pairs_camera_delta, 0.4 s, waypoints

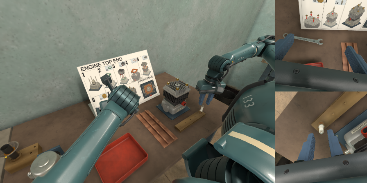R 340 55 647, 2 81 58, -100 5 -3, 28. L -86 63 502, -25 20 95, 92 -25 30, 110. Base. Camera 525, -2 -81 -58

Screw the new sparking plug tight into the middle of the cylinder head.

R: position x=+0 y=+15 z=+11 rotation rx=-0.5 ry=-22.2 rz=-15.9 | L: position x=+0 y=+0 z=+0 | base forward=+0 left=+0 turn_left=+0.0
